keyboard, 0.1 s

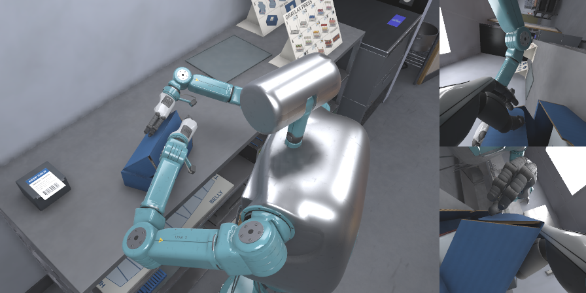R -228 908 919, -56 76 -34, -7 -45 -89, 24, tips 14 28 124, 21 66 125, 5 67 125. L -114 895 909, -31 69 66, -52 45 -72, 24, tips 15 -27 124, 21 -66 125, 4 -66 125. Base. Camera 1040, 1 73 68, 100 -2 0

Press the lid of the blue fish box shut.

L> z4
